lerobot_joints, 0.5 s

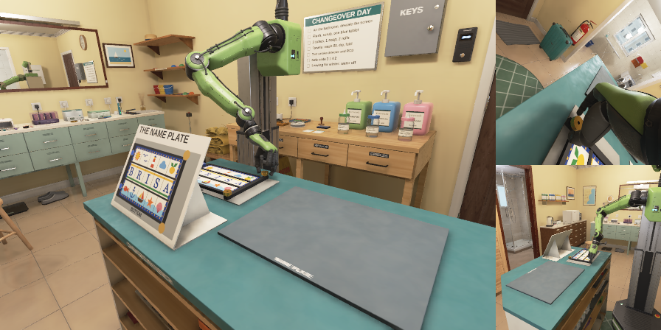R joints -48 64 107 -24 47, 294 -443 37, 5 -26 -97, 99 17 0, 22, tips 15 21 124, 15 73 126, 6 43 74, -10 41 66. Torso joints 873. Base. Camera 870 -1152 367, -65 69 -32, 74 67 -3
{"j1.pos": -47.9, "j2.pos": 64.0, "j3.pos": 107.1, "j4.pos": -23.7, "j5.pos": 46.9, "grip.pos": 23, "thumb_x.pos": 15.2, "thumb_y.pos": 21.4, "thumb_z.pos": 124.0, "index_x.pos": 15.0, "index_y.pos": 72.7, "index_z.pos": 125.6, "middle_x.pos": 6.2, "middle_y.pos": 43.4, "middle_z.pos": 73.7, "ring_x.pos": -10.4, "ring_y.pos": 40.6, "ring_z.pos": 65.7, "t1.pos": 872.6, "forward.pos": 0.0, "left.pos": 0.0, "turn_left.pos": 0.0}

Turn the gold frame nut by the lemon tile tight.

{"j1.pos": -47.9, "j2.pos": 64.0, "j3.pos": 107.1, "j4.pos": -23.7, "j5.pos": 47.0, "grip.pos": 0, "thumb_x.pos": 15.2, "thumb_y.pos": 30.7, "thumb_z.pos": 123.9, "index_x.pos": 15.3, "index_y.pos": 61.9, "index_z.pos": 124.2, "middle_x.pos": 6.1, "middle_y.pos": 43.4, "middle_z.pos": 74.2, "ring_x.pos": -10.4, "ring_y.pos": 40.6, "ring_z.pos": 65.8, "t1.pos": 872.6, "forward.pos": 0.0, "left.pos": 0.0, "turn_left.pos": 0.0}
